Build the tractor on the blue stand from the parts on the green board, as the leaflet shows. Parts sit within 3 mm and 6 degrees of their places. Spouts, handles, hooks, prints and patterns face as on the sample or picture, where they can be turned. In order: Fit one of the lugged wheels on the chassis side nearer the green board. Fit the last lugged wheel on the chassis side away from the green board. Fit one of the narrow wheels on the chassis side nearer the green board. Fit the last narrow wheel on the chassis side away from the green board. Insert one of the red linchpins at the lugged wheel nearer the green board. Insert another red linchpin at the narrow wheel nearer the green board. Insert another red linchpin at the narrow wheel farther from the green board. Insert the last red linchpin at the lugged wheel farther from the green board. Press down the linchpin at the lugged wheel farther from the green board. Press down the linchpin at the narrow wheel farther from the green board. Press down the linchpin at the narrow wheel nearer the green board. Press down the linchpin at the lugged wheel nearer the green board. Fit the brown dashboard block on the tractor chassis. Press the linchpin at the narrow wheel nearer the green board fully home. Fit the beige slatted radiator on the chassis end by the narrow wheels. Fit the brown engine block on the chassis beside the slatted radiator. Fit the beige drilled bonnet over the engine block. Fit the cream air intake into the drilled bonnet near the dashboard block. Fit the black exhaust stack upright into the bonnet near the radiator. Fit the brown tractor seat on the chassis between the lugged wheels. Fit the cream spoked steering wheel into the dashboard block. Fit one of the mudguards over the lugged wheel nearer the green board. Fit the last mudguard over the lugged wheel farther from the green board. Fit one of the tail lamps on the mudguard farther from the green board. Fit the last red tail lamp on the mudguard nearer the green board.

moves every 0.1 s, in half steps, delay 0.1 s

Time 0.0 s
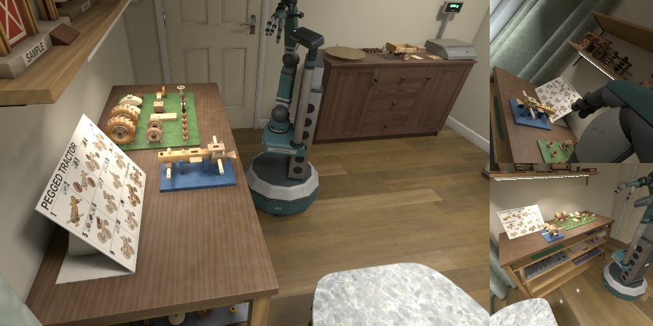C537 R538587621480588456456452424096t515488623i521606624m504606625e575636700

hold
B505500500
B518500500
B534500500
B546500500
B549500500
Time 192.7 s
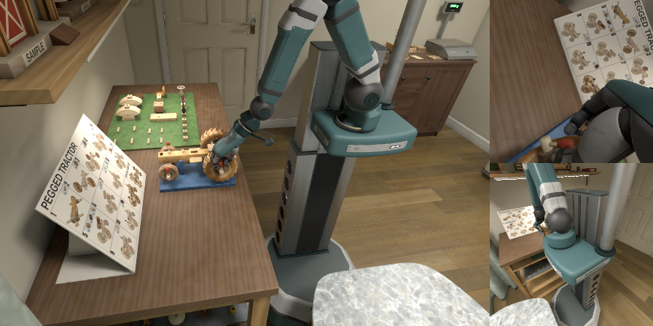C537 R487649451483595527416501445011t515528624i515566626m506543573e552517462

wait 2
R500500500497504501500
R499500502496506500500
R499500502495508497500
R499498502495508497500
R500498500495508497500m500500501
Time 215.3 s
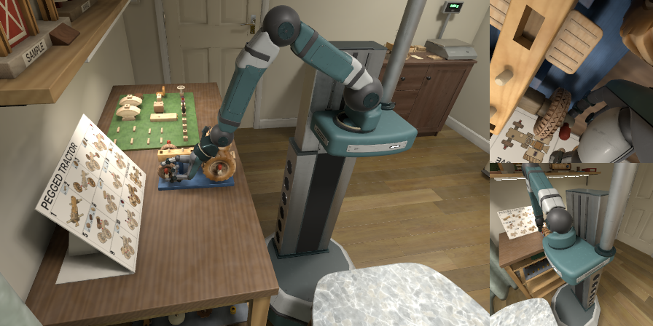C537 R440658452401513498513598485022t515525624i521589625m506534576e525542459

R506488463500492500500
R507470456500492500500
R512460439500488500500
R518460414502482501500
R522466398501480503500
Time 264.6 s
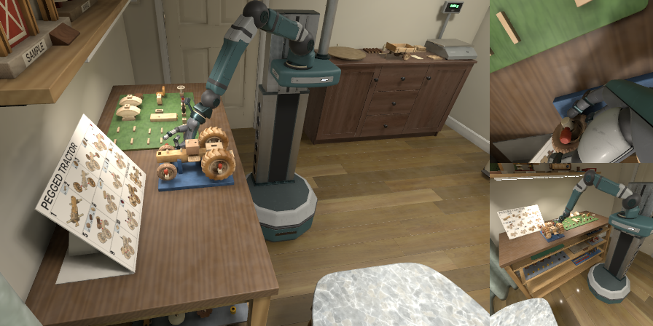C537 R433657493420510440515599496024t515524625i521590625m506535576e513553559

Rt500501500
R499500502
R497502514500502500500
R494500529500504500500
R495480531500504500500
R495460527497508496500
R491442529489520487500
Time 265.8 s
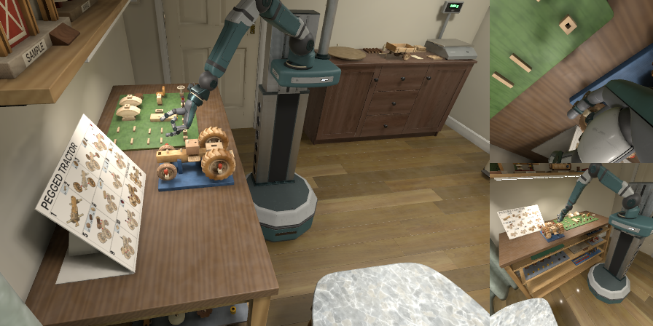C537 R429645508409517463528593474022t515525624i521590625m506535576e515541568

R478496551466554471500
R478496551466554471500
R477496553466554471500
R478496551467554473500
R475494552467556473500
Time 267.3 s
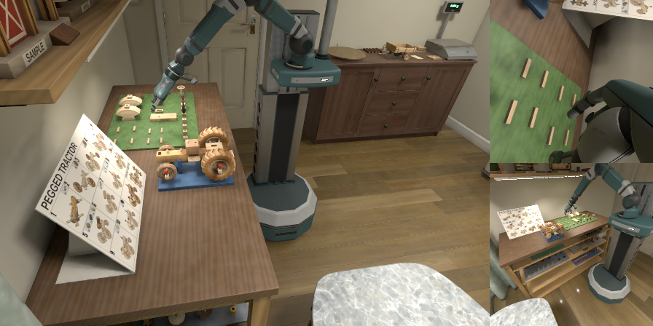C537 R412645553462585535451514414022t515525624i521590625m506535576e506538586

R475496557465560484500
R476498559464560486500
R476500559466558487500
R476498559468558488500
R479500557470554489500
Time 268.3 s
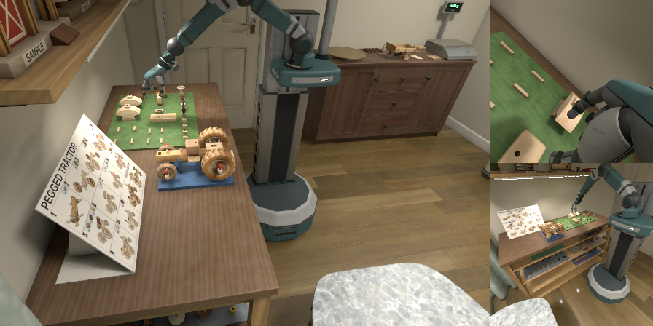C537 R403645576500600500402500482022t515525624i521590625m506535576e501541598

hold
hold
hold
B496500500
B485500500
B470500500
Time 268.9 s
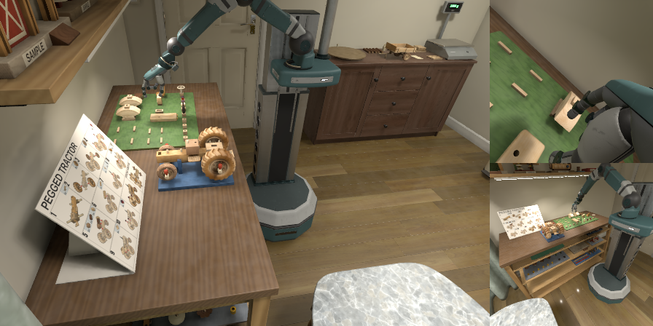C537 R403645577500600500402500482022t515525624i521590625m506535576e501541599

B456500500
B446500501
B442500501
B442500502
B449500501
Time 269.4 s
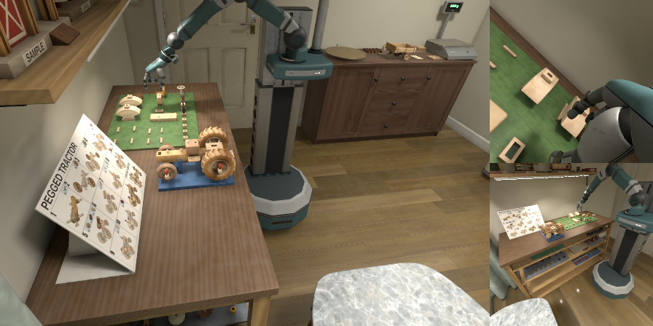C537 R398645602500600500402500482022t515525624i521590625m506535576e497541621

B461500501
B476500501
B490500501
hold
hold
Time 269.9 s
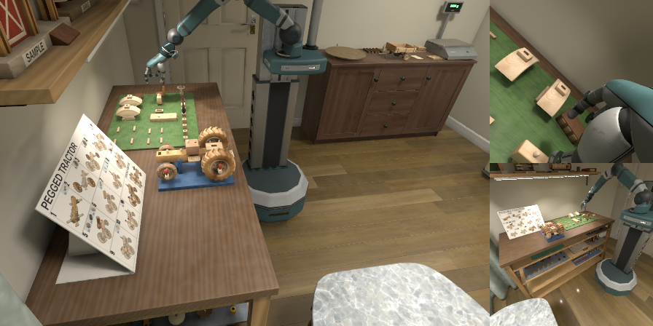C537 R395645616500600500402500481022t515525624i521590625m506535576e493541639

hold
hold
Rt500486500i503493500m499511528
Rt500474500i503505500m501555549
Rt500468499i502517499m503565543
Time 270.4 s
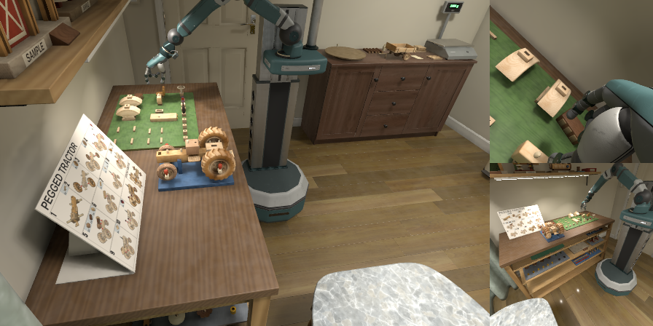C537 R395645616500600500402500481029t515518625i523587626m503538593e493541638

Rt500476499m503556520
Rm498527502
Rt500494498i500502499m499512499
Rt500498499
hold
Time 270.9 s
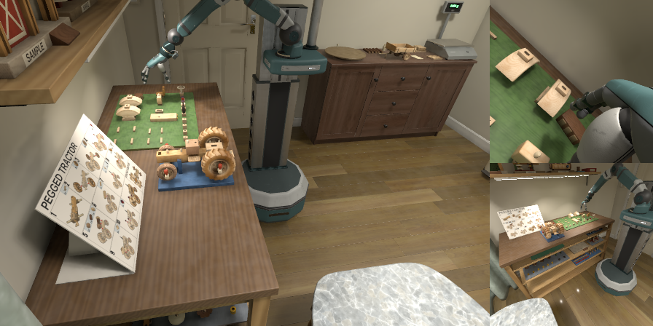C537 R395645616500600500402500481096t515489623i524604625m507605626e493541638

hold
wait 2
R503524499t500506502i500499500m500496500
R503548499t500518502i500491500m500488500
R503554499t500516501m500488500
R501542498t500511500m500488500
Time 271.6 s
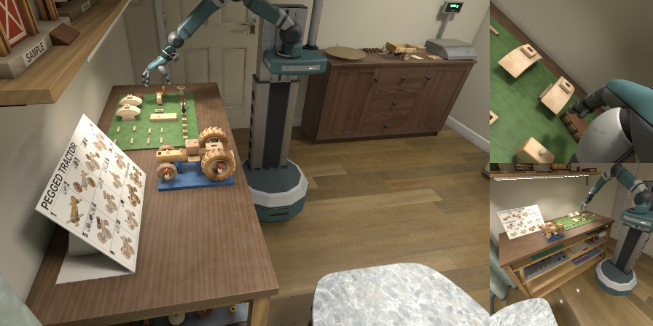C537 R396650616500600500402500481090t515494625i523597627m507602625e492543638

R503524499t500509499i501493499m500488500
Rt500513500i500491499m500488500
Rt500513500i500490500m500488500
Rt500510500i500488500m500488500
Rt500502500i500490500m500495500
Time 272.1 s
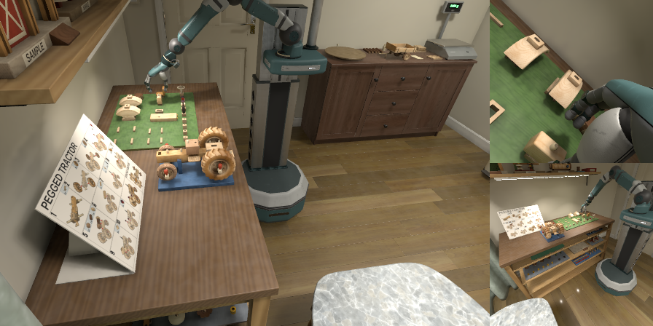C537 R396655615500600500402500481053t515515625i524584625m507582625e490546638

Rt500502500i500495500m500495500
Rt500502500i500498500
Rt500502500i500498500
Rt501509498i500494499m500495499
R500502500t500501500i500499500m500499500
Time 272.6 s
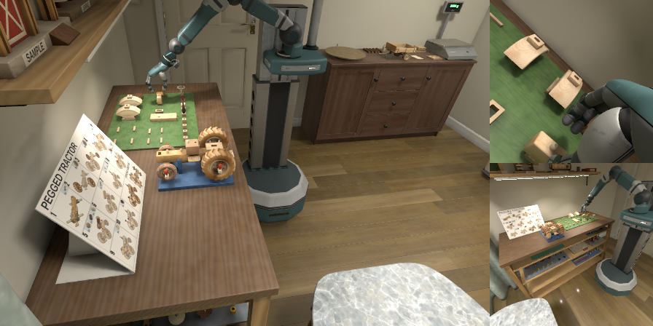C537 R396655615500600500402500481039t515520624i524574626m507574625e490546638

R500514500t500499500m500501500
R499530502
R499536502
R499534502
R500528500t500499500
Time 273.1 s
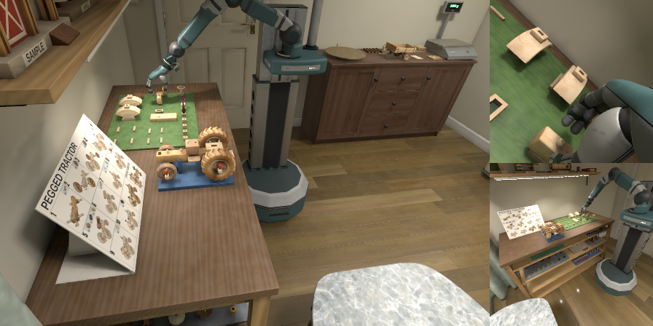C537 R396660616500600500402500481037t515521624i524573625m507573625e488549637

R500524500
R500514500
hold
hold
Rt500504500i500495500m500495500
hold
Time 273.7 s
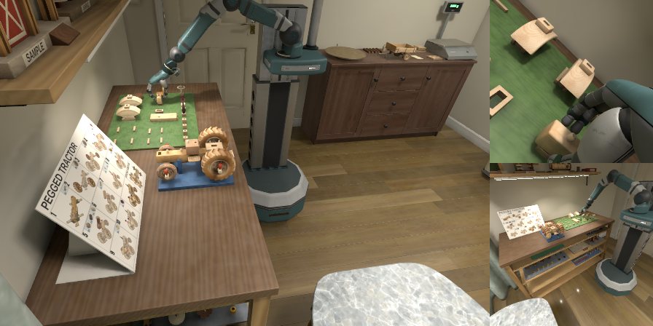C537 R396665616500600500402500481038t515520624i524573625m507574625e487553637

Rt500504500i500494500m500495500
Rt500504500i500494500m500495500
Ri500494500m500495500
Rt500503500i500494500m500495500
Rt500504500i500494500m500495500
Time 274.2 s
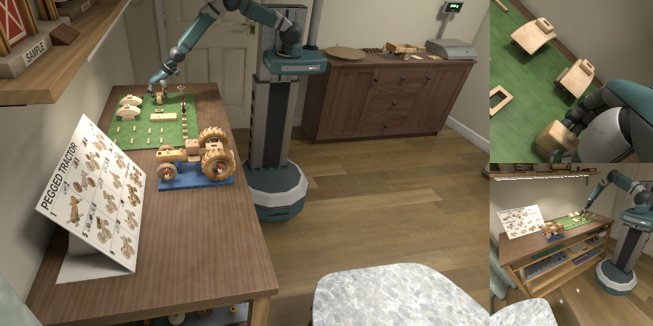C537 R396665616500600500402500481024t515526624i524564626m507566625e487553637

Ri500494500m500495500
Rt500499500i500499499m500495500
Rt500504499i499496499m500498499
Rt501514496i499493497m499496497
Rt502523493i498489497m499493496
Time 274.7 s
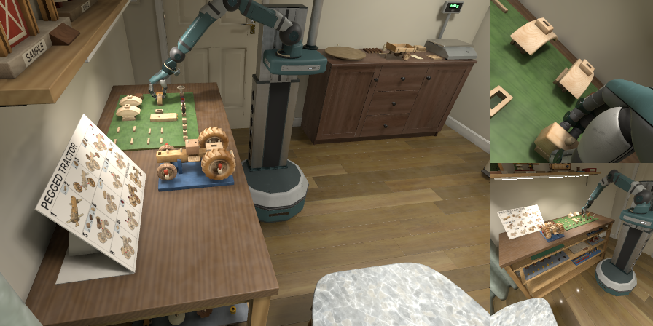C537 R396665616500600500402500481019t515526625i524560626m507560626e487552637

Rt502525492i498488496m499491496
Ri498487496m500490496
R501498498t502522493i498486495
R501486498
R500468500i497487495
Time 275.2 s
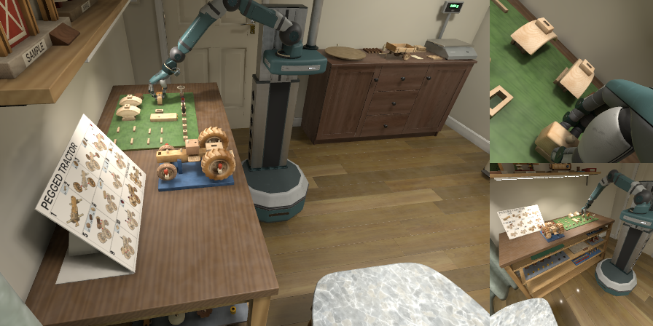C537 R396665616500600500402500481016t515529624i525560626m507561625e487552637

R504446502
R509432500
R518416500
R527406501
R529416501500498500500
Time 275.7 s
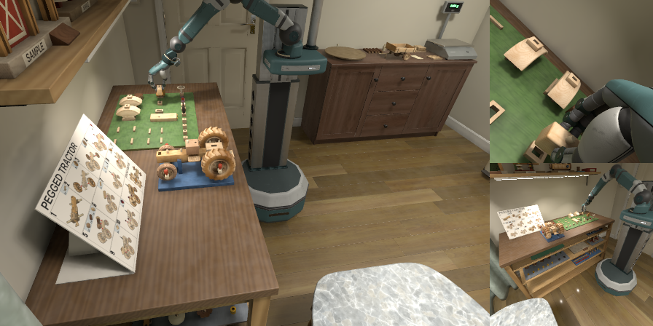C537 R398651616500600500402500481016t515529624i524560626m507561625e492542638

R522438500
R512468499
hold
Rt503523492
hold
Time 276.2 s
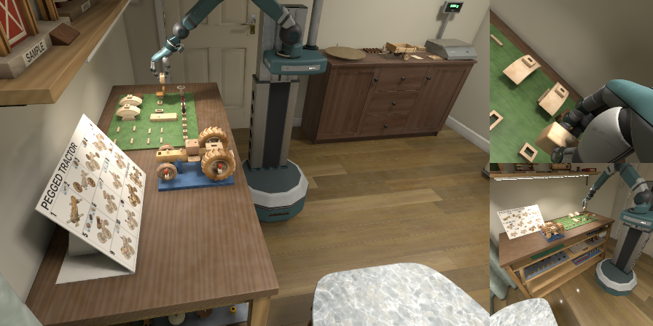C537 R402637616500600500402500480016t515529624i524560626m507561625e500533639

hold
B503500500
B509500500
B517500500
B525500500
B532500500
